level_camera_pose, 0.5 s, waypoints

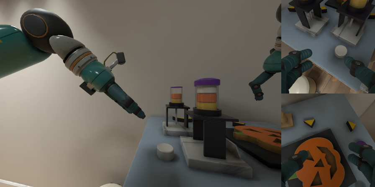R 437 4 292, 38 83 41, 83 -11 -55, 71, tips 0 -44 146, 12 44 146, -12 43 147. L -16 42 252, 67 68 30, 35 7 -93, 56, tips 0 37 145, 12 -36 147, -12 -36 147. Base. Head -1 0. Camera 960, 0 0 100, 100 0 0
R609501323538583541583489445071t500500500i500500500m500500500 L496511313567568530535507407056t500500500i500500500m500500500 B500500500 E500500

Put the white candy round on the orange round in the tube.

R636515313550583525559488420071i500499501m500501500 L513519310554581521521511403057t500501501i500499500m500499500
